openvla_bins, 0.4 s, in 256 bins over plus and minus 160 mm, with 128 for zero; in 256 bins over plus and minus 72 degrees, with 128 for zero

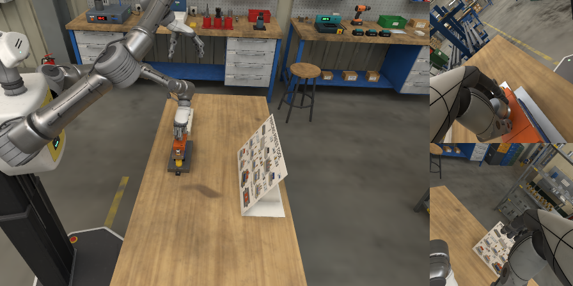R -122 -363 1171, -4 78 63, 97 -12 21, 104, tips 9 -10 133, 25 112 135, 7 113 135, -11 113 131. L -176 -39 1443, -3 78 63, 10 -62 78, 24, tips 16 -32 134, 26 -72 135, 6 -72 136, -11 -45 61. Base. Camera 1031, 3 -78 -63

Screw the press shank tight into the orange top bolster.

128 128 128 128 128 128 255 128 128 128 128 128 128 128 128 128 128 128 128 129 128 128 125 180 170 22 128 128 128 128 128 128 128 128 128 127 127 127 128 128 128
